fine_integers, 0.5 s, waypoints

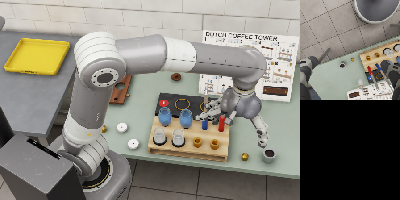R 389 -337 435, 0 0 -100, 3 100 0, 137, tips 0 -82 176, 30 124 158, 0 79 179, -30 124 158. Base. Camera -382 -606 1451, 54 41 -74, 55 -83 -7
38893,-33709,43484,445,31402,-4,13727,0,-8204,17645,3034,12375,15792,0,7853,17861,-3034,12375,15792,0,0,0

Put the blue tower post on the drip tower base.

48236,-24479,40730,3558,31243,-22,10457,0,-6842,17601,3034,12477,15724,0,5676,17792,-3034,12477,15724,-1,0,0
